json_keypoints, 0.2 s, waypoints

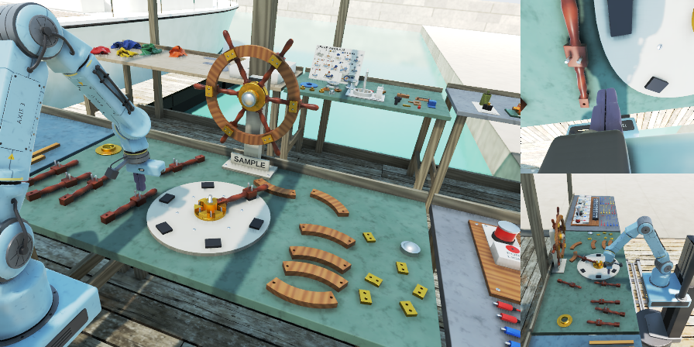R 481 -11 96, 1 -5 -100, 8 -100 5, 0. Base. Camera -250 -608 651, 84 26 -48, 34 -94 8
{"arm": {"points": [480.3, -5.3, 215.4, 480.4, -1.3, 95.1, 482.1, -21.2, 96.0]}, "base": [0.0, 0.0, 0.000]}

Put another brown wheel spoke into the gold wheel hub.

{"arm": {"points": [457.1, 20.5, 221.4, 455.5, 41.9, 100.3, 460.2, -11.8, 102.8]}, "base": [0.0, 0.4, 0.000]}
